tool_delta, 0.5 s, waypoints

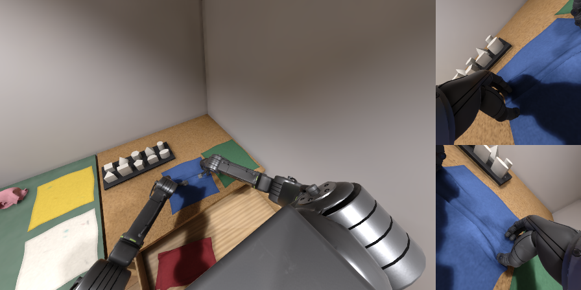R -70 698 458, 0 100 0, -51 0 86, 37, tips 13 16 104, 18 64 105, 3 65 105, -11 62 102, -23 64 92. L -240 697 356, 0 100 0, 51 0 -86, 35, tips 12 -16 104, 17 -64 105, 3 -63 105, -10 -62 102, -23 -63 91. Base. Camera 1496, 0 73 69, 100 0 0

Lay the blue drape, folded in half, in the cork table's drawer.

R500500498500500500495t499501501i500497500m500497500r500500500l500500500 L500500498500500500498t500499500i500501500m500502500r500500500l500500500 B500500500
